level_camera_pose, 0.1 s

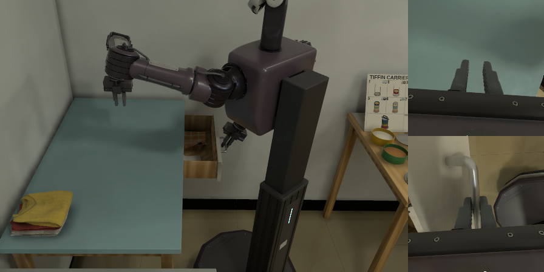R 152 1097 1506, -45 89 -1, 89 45 3, 12. L -320 795 1373, -1 99 14, 100 1 3, 22. Base. Camera 1868, 2 57 82, 100 -4 0
R538774627455589499589545503012 L420699593499599514600501503022 B500500500

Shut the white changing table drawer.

R530774626452587498587548503006
